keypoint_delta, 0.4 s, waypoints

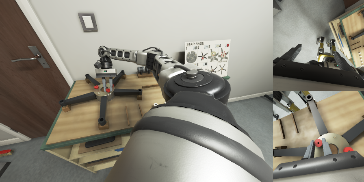R -170 359 413, 2 85 -53, -100 0 -4, 25. L -338 -35 -159, 0 100 0, 50 0 87, 110. Base. Head -60 42. Camera 451, 0 67 74, 100 0 0

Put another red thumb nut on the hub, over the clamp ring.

R501504500474500499523500501 B500500500 E500500
